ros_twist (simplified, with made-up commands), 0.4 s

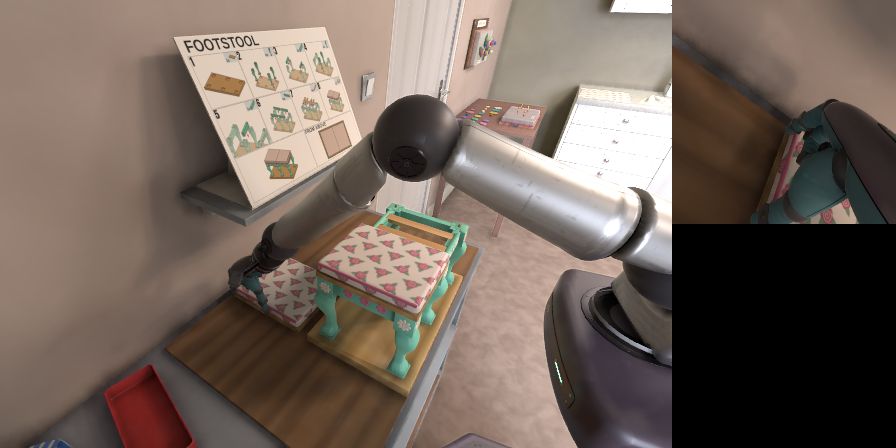R 738 -26 67, 0 0 -100, 98 -20 0, 62, tips 15 -6 125, 15 99 126, 6 44 75, -10 40 67, -21 39 60. Base. Camera 337 433 659, 30 -78 -55, -93 -37 1

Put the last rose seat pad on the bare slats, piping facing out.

twist: {linear: {x: -0.003, y: -0.018, z: -0.055}, angular: {x: -0.01, y: -0.02, z: 0.02}}
gripper: {position: 0.062}
thumb: {thumb_x: 0.000, thumb_y: 0.000, thumb_z: 0.000}
index: {index_x: 0.000, index_y: 0.000, index_z: 0.000}
middle: {middle_x: 0.000, middle_y: 0.000, middle_z: 0.000}
ring: {ring_x: 0.000, ring_y: 0.000, ring_z: 0.000}
little: {little_x: 0.000, little_y: 0.000, little_z: 0.000}
cmd_vel: {linear: {x: 0.000, y: 0.000}, angular: {z: 0.000}}
